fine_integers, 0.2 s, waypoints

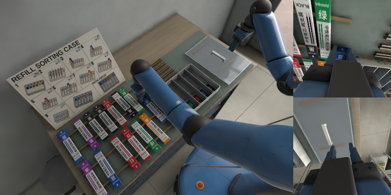R 376 -402 108, 10 -1 -99, -15 -99 0, 44. L 573 92 36, 0 0 -100, -18 -98 0, 34. Base. Camera 246 395 830, 35 -34 -87, -76 -65 -5
37598,-40172,10833,31211,-2412,1578,4398,57268,9153,3565,-31286,2794,10,3361,0,0,0

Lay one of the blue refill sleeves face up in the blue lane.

37574,-40174,10855,31226,-2444,1611,4398,57283,9149,3532,-31288,2795,1,0,-1,2,3
